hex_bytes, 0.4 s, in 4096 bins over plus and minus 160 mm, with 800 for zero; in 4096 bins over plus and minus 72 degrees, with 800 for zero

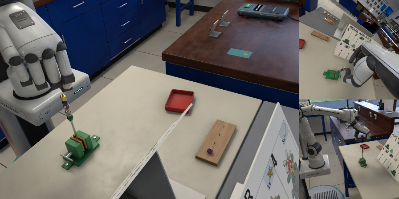R -240 349 520, 0 100 1, 68 1 -73, 11, tips 24 43 155, 25 90 156, 9 61 106, -14 57 94, -30 55 85. Camera 579, -5 61 79, 100 8 0

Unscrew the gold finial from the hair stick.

7DD8008827FD7F7831EBC800800800800800800800800800800800800800800800
